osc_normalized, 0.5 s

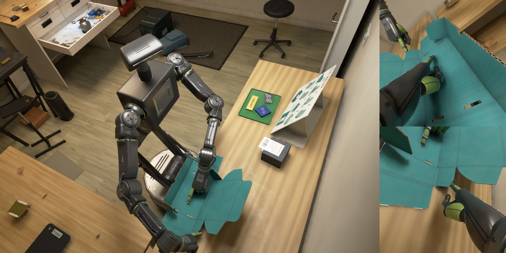R 495 -550 895, 2 -34 -94, 39 87 -31, 0, tips 28 83 88, 27 146 94, 5 40 64, -10 38 59, -21 38 54. L 399 -245 843, -1 3 -100, -8 100 3, 0, tips 30 -85 81, 28 -147 92, 4 -41 63, -10 -38 58, -22 -38 54. Base. Camera 751 -705 2138, -36 49 -79, 87 47 -11

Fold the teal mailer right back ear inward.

[-0.382, 0.201, 0.162, 0.198, 0.176, -0.001, 1.00, 0.000, 0.000, 0.000, 0.027, 0.023, -0.036, 0.000, 0.000, 0.000, 0.000, 0.000, 0.000, 0.000, 0.000, 0.000, 0.000, -0.002, -0.001, 0.000, 0.000, 0.000, 1.00, 0.000, 0.000, 0.000, -0.027, 0.001, 0.001, 0.014, 0.022, 0.013, 0.000, 0.000, 0.000, 0.000, 0.000, 0.000, 0.000, 0.000, 0.000]
